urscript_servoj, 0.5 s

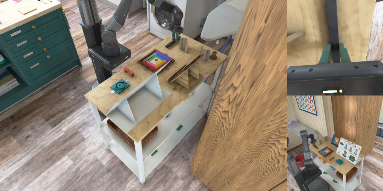R joints -54 42 79 0 59 146, 429 397 872, 0 0 -100, -100 3 0, 21. Torso joints 393. Base. Camera 1271 -834 1949, -45 44 -78, 73 68 -4
servoj([-0.9435, 0.7393, 1.3717, -0.0054, 1.0308, 2.5501])
rq_move(207)
set_torso([0.393])
set_base([0.000, 0.000, 0.0000])

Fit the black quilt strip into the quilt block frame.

servoj([-0.8800, 0.5816, 1.5055, -0.0055, 1.0559, 2.4866])
rq_move(221)
